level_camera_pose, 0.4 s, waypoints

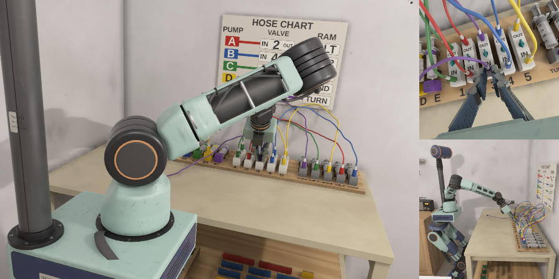R 211 426 1181, 17 80 57, 96 0 -28, 13. Camera 1295, 2 31 95, 100 -7 0
R553607545517580557596500472013

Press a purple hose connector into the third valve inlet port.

R553606545516580557596500472028
